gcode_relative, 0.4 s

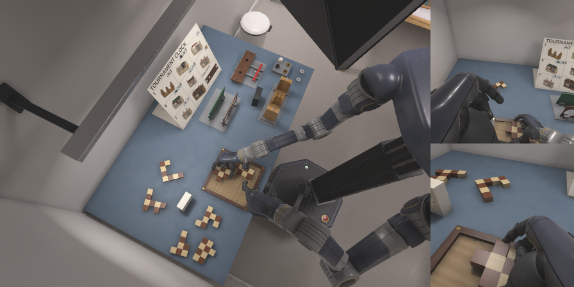R 589 -144 29, 34 42 -84, 79 -61 1, 47, tips 15 5 124, 15 88 126, 7 45 62, -10 43 56, -22 41 51. L 523 2 392, -19 -61 -77, -96 29 0, 39, tips 15 -10 124, 16 -83 125, 6 -44 74, -10 -40 66, -22 -40 59. Base. Camera 710 122 1208, -10 -33 -94, -97 22 2

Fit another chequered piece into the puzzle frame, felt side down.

T1 G91 G1 X-0.2 Y-0.4 Z-1.8 A0.0 B0.0 C0.0 S50.1
T1 M100 (thumb) -1.2 -24.1 1.1
T1 M100 (index) -1.4 22.8 1.1
T2 G91 G1 X0.0 Y0.0 Z0.0 A0.0 B0.0 C0.0 S38.8
